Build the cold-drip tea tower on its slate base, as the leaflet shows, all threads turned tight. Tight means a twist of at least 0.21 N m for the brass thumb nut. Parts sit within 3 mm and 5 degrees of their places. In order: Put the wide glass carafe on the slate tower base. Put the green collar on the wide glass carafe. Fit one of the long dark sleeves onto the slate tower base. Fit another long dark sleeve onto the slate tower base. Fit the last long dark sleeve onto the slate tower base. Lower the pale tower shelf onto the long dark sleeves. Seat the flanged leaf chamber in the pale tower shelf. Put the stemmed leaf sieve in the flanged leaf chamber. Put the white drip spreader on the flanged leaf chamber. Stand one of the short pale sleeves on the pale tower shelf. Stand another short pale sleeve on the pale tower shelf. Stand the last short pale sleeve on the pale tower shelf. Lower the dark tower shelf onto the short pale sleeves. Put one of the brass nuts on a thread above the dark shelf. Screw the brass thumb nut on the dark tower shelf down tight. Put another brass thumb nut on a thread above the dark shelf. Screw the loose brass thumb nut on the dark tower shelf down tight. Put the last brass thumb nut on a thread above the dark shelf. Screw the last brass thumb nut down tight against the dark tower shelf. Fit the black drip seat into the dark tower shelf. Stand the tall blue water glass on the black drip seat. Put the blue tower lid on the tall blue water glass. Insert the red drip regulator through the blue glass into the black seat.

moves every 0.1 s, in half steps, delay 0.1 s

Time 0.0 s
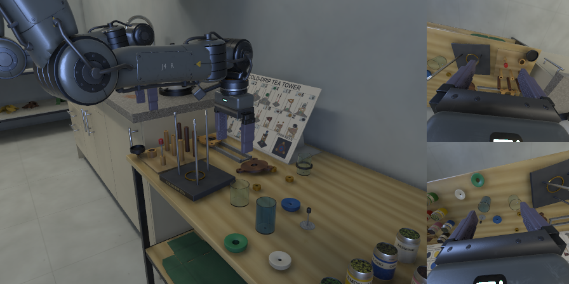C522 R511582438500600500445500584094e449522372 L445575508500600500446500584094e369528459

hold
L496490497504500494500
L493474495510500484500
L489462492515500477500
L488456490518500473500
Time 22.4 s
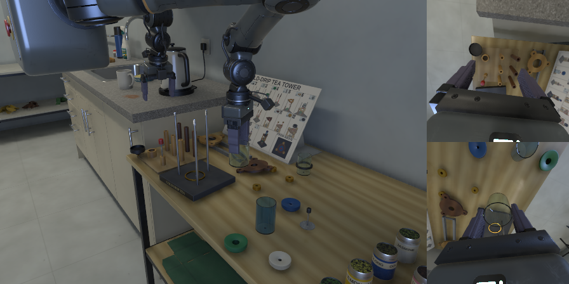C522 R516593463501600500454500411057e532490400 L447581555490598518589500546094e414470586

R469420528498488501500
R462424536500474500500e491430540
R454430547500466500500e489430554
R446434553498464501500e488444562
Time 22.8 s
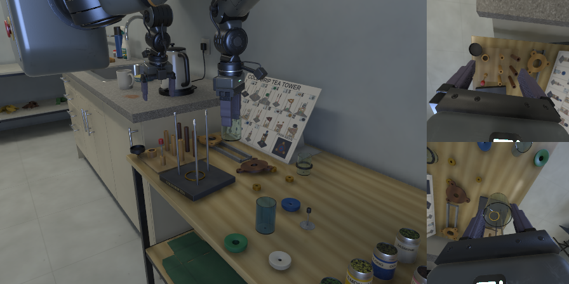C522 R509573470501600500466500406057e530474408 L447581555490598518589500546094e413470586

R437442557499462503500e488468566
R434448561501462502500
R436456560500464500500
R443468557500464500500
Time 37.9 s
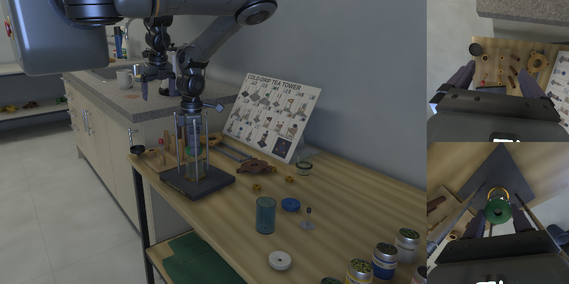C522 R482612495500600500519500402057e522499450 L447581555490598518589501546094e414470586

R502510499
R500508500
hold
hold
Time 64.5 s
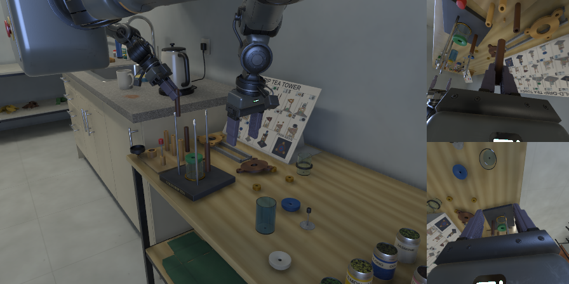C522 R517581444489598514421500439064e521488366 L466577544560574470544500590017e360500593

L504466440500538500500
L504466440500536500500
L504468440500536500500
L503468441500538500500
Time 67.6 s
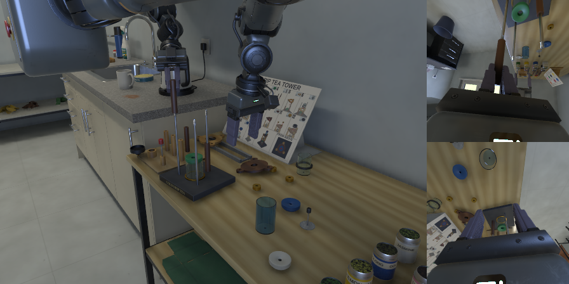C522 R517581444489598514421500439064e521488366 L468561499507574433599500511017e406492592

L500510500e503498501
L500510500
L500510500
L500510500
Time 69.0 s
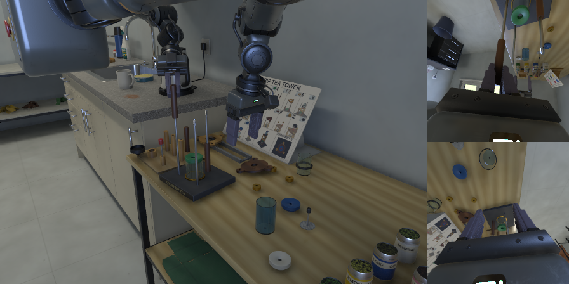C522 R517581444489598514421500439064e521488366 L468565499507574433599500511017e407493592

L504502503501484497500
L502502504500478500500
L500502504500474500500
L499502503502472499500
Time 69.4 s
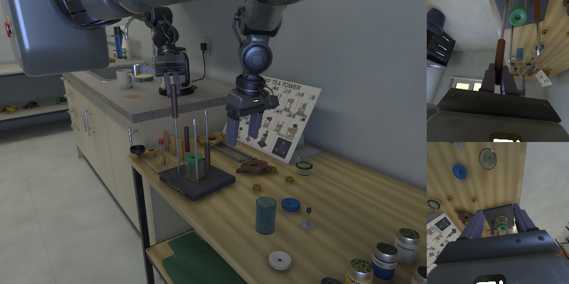C522 R517581444489598514421500439064e521488366 L468565499516574434597500523017e403494593

L496502502503472501500
L497502499501490502500
L496504497501514502500
L498504496501526502500
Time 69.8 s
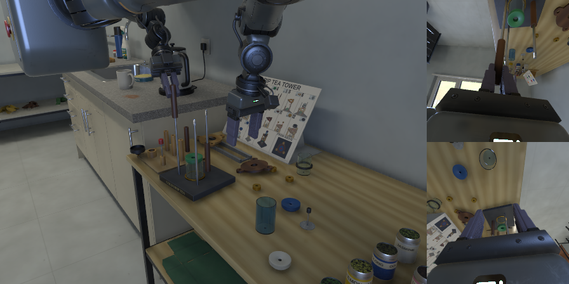C522 R517581444489598514421500439064e521488366 L468565499522574436595499532017e400496594

L501504497501528502500
L503504496500528500500
L504502498500528500500
L503500501500526500500
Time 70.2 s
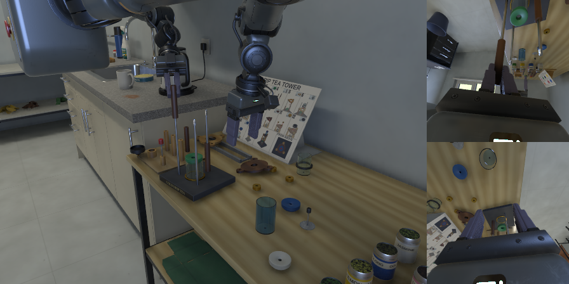C522 R517582444489598514421500439064e521488366 L468565499510574434599500514017e405494593

L502500504500520500500
L499502503501504497500
L498502501501488497500
L498502501500486500500
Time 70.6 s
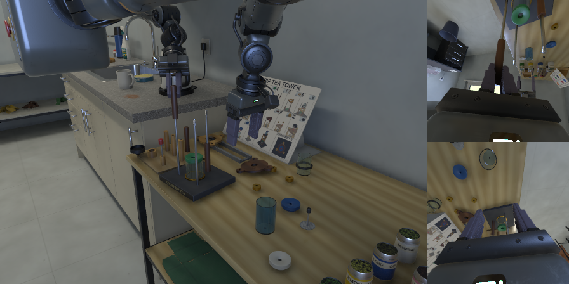C522 R517581444489598514421500439064e521488366 L468566499505574433600500507017e408494592

L500500500500494500500
L500500500
hold
L500502500
L500518500
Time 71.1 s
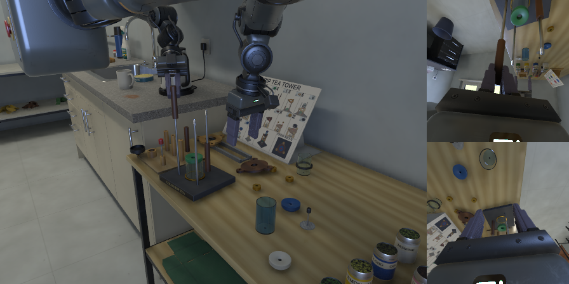C522 R517581444489598514421500439064e521488366 L468566499507574433599499510017e407494592

L500538500
L500552500
L500560500
L500562500e513528494
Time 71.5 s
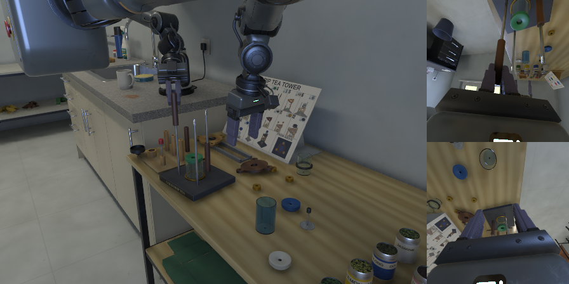C522 R517581444489598514421500439064e521488366 L468575499507574433600500510017e408500592

L498562501e513524494
L498560501
L498560501
L500562500
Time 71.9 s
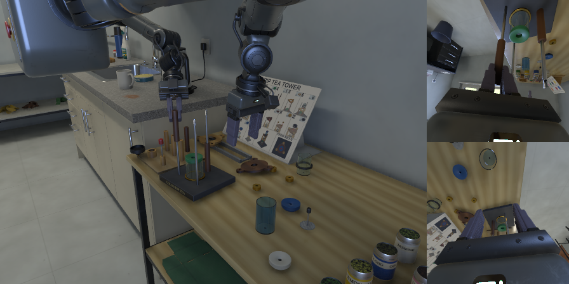C522 R517581444489598514421500439064e521489366 L468588499507574433599500510017e411507590

L500562500501500502500
L500562500
L500562500
L498560501
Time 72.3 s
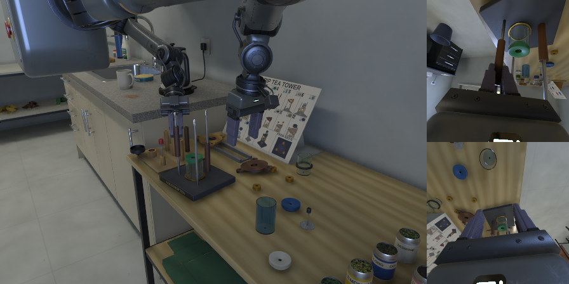C522 R517581444489598514421500439064e521489366 L468600499506574433600500510017e413513588

L498558501e510524488
L498546501
L498530501
L500520500
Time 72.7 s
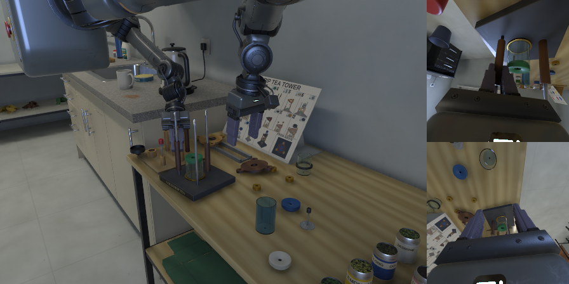C522 R517581444489598514421500439064e521489366 L468613499507574433600500510017e415519585

L500514500
L500508500
hold
hold
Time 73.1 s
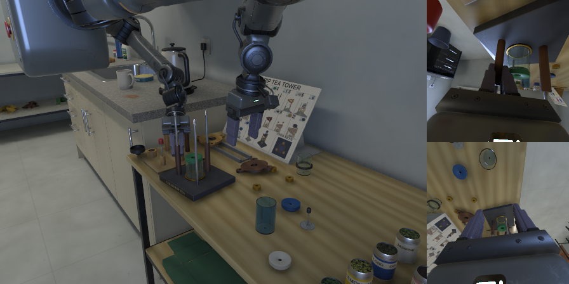C522 R517581444489598514421500439064e521489366 L468616499506574433600500510017e415520585

L498502501500498500511
hold
hold
hold
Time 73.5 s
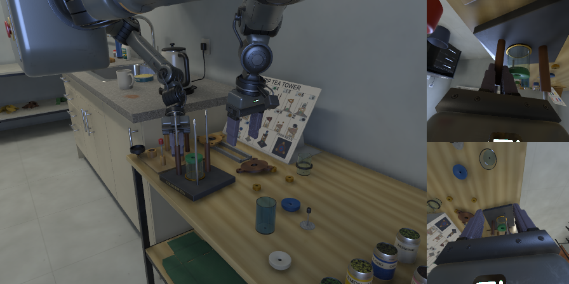C522 R517581444489598514421500439064e521489366 L468616499507574433599500511017e415521585

hold
hold
R500502509501500502479 L501492506
R501506530504498503500 L499476521
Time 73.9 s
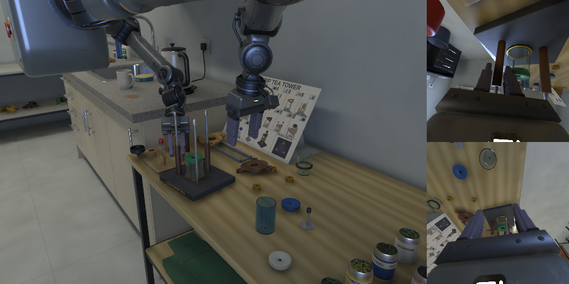C522 R517582445489598514421500439064e522489366 L468616499507574433599500511028e415520585

R503512556504496505500 L497458539
R503518581508496507500 L495444554
R504522596509494509500 L488440562505498502500
R503522598509494509500e530506585 L480448565516490506500
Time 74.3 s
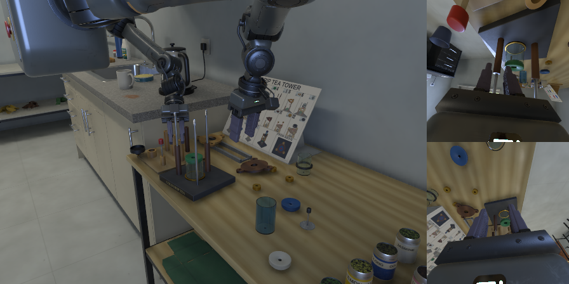C522 R517585461483597518423499436043e528490380 L466604510507575435599500512028e407512591

R504520600511494508500 L473454569527482509500
R503522598511494508500 L470458572531480509500
R501524598510494511500 L470458572529480510500e458448514
R494522598512494510500 L470456572529480510500e465448510
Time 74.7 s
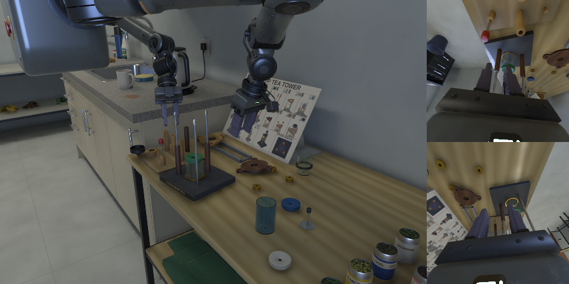C522 R518590483475594524427498432043e532493399 L460594526510588453596503526028e397500595

R488522599511494508500 L470456572531480509500e466454508
R479524595509494509500e500528578 L466458572531480509500e468458507
R470520594512494510500e495524576 L467458569529480508500
R463522593512494510500 L474462561524482508500
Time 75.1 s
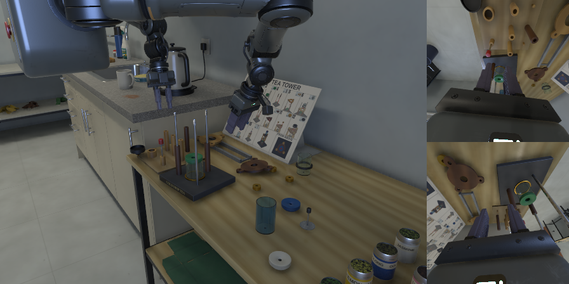C522 R513595505466589530430498428043e532500416 L453585542510597476591501542028e389490596

R456524588512494510500 L481474543519488506500
R447524583511494508500 L490488520
R443522579511494508500 L497496504503498501500
R437522577510494511500 L500500500
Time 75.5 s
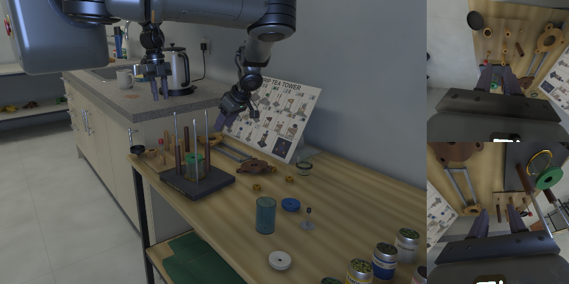C522 R502601524458584535434498425043e528508432 L450581548508599485588500547028e387487596

R435520576510494511500
R434520574511494508500e471528563
R437520573511496508500e468526558
R443518565508496507500e464532553
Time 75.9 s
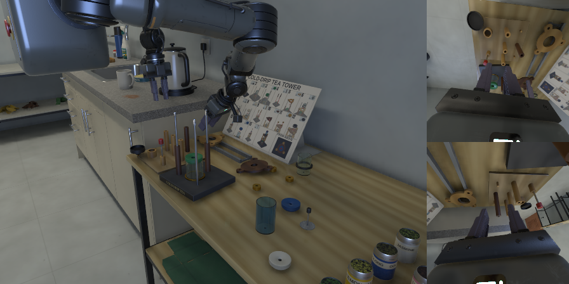C522 R489605538451579538438499422043e523514442 L450581548508599485588500547028e387487596

R453514554507496505500e465528543
R468510535504498505500e476518529
R483506519504500503500
R492504511
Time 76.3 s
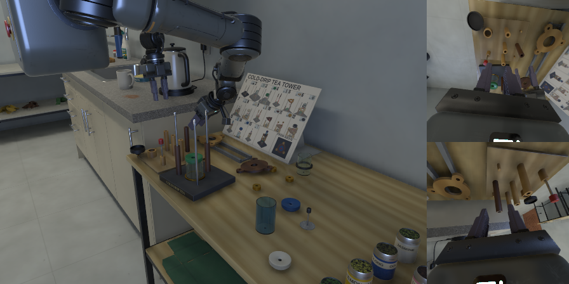C522 R480608549447575540439500421043e516520453 L450581548508599485588500547028e387488596

R496502506
hold
hold
hold
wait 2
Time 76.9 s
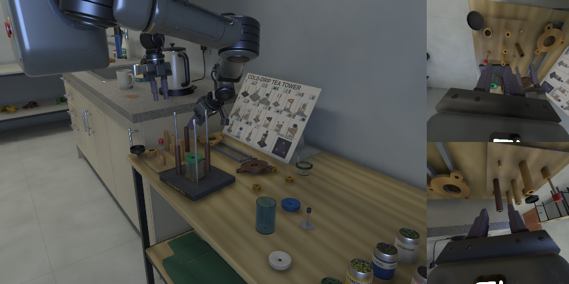C522 R479608550447574541439500421043e515520453 L450581548508599485588500547028e387488596

R486514507
R474530515500498500500
R469536519
R472534520
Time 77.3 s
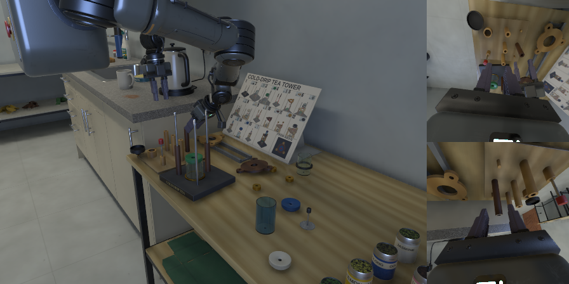C522 R475613553446574540440500420043e511524457 L450581548508599485588500547028e387488596

R475534517
R478530515
R487518511
hold
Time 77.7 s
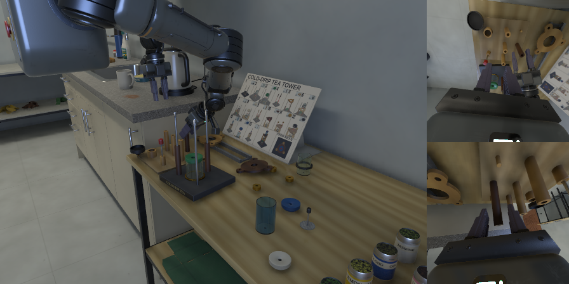C522 R470619556446574540440500420043e506528461 L450581548508599485588500547028e387488596

R502500499
R501500497497500499467
hold
R501500502500500500500
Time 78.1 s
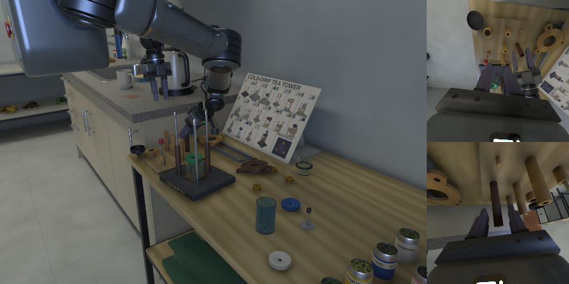C522 R470619556447575539440499420043e505528462 L450581548508599485588500547028e387488596

hold
hold
hold
hold
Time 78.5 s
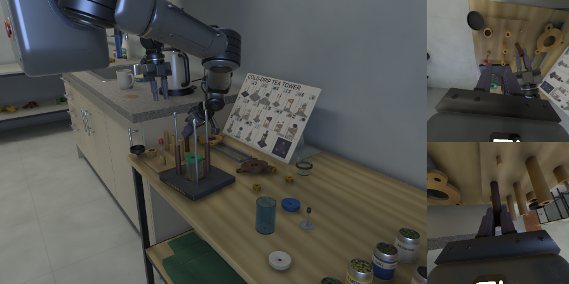C522 R470619556447575540440500420017e505528462 L450581548508599485588500547028e387488596

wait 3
R500480500
R499460498
R500452500
R500450500
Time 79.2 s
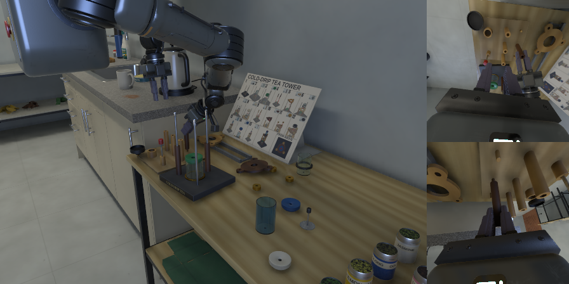C522 R470614556447575540440500420017e508524460 L450581548508599485588500547028e387488596

R500450496
R503450488e527468482
R507450468500498500500e537466466
R510448446e546468449
